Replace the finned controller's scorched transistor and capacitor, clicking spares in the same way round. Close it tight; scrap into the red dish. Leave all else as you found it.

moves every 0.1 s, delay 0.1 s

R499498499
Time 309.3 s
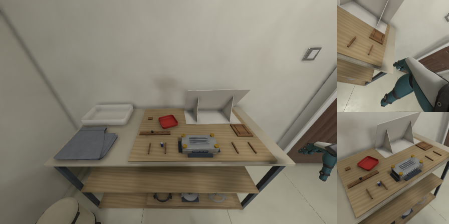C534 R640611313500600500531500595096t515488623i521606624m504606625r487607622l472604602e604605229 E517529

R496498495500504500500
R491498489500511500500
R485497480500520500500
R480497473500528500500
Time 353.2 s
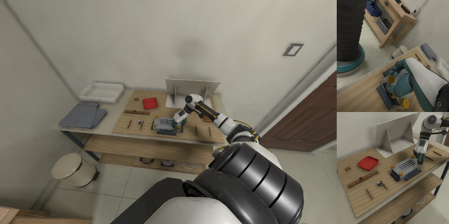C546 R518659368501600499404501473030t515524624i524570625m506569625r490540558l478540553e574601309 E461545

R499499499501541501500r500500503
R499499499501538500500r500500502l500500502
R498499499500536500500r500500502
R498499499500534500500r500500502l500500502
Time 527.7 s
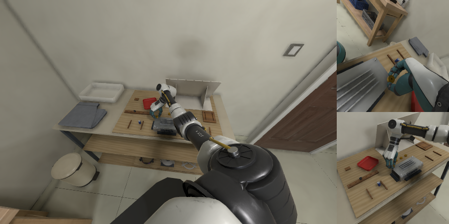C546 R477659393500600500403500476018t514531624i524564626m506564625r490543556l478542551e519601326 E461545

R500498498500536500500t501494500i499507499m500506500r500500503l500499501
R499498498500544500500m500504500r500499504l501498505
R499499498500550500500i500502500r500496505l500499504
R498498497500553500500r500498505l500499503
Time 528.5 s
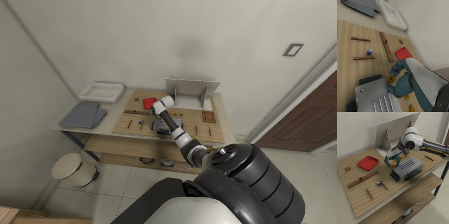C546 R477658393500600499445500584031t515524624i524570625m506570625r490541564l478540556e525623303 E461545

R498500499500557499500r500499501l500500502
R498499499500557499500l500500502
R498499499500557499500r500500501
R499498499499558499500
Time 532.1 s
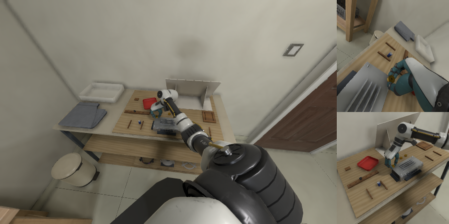C546 R477659393500600500400500504015t515532624i524562626m506563624r490543556l478542551e527611318 E461545

R500498499500471500500t503522492i497485495m500490496
R500498498500477500500i497486495m500491497
R500498498500487500500t503517495i497489496m500493498
hold
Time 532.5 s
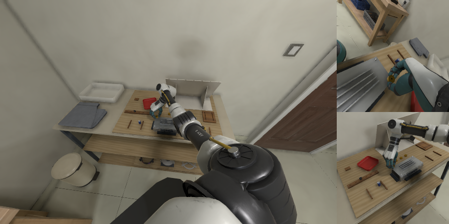C546 R477659393500600500405500468015t515532624i524562625m506562624r490543556l478542551e517599327 E461545

Rt503516495
Rm500494498
R500498498t502515495i498490497m500495498
R500495498
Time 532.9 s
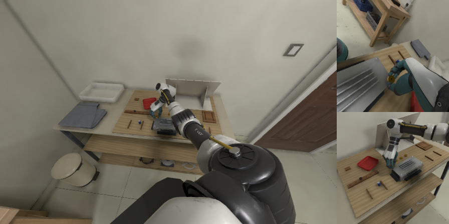C546 R477659393500600500406500467015t515532624i524562625m505562625r490543556l478542551e515597328 E461545

R500491498
R500491498i498489496m501494498
hold
hold
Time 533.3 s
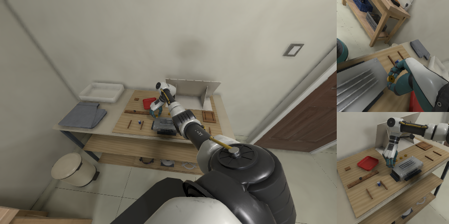C546 R477657393500600500406500467016t515532624i524562625m506563625r490543556l478542551e516598328 E461545

Rt503516495i498489496
hold
R500494498
R500487498
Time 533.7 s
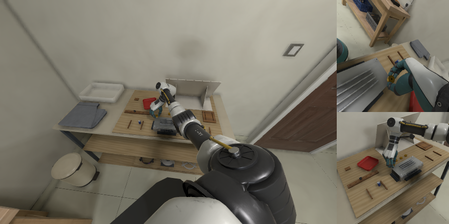C546 R477657393500600500406500467015t515532624i524562625m506563625r490543556l478542551e516598328 E461545

R503483502500506500500
R507487510500517500500
R513494520500530500500
R517498528500541500500
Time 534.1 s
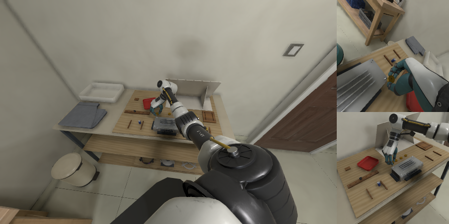C546 R479652396500600500402500481015t515532624i524562625m506563625r490543556l478542551e520600327 E461545

R520499532500547500500t503518494i497488496m500493497
R521500534500550500500t504520493i497487495m500492496
R518508531501546500500t504523492i497486495m500491496
R512525521501533500500t504524491i497485494m500490496
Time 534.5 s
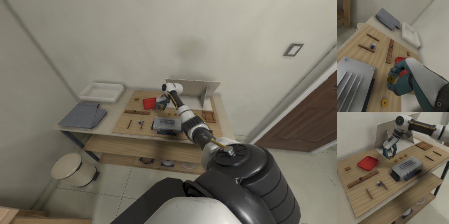C546 R486653409500600499410500543015t515532624i524562625m506562624r490543556l478542551e527604324 E461545

R506538511501518500500t504525490i497484494
R503540503501508500500
R500532500t504524491m500491496
R500522498t504523491i496485494
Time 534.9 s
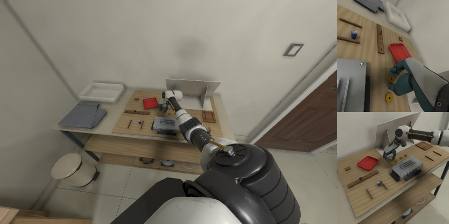C546 R489667414499600499423500564015t515532624i525561625m506562625r490543556l478542551e525606323 E461545

R499512498t504522492m500492497
Rt503519493i497487495m500493497
Rt503513496i497489497m500496499
hold
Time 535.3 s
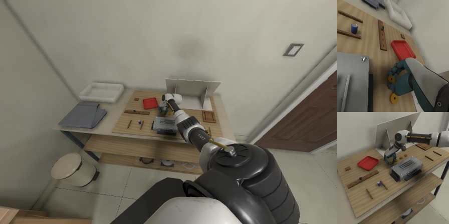C546 R489672414499600500423500564015t515532624i524562625m506562625r490543556l478542551e522604324 E461545

hold
Rt501508498i499494498m500497499
Rt500501500i501499500m500499500
Rt499498500i501502500m500502500
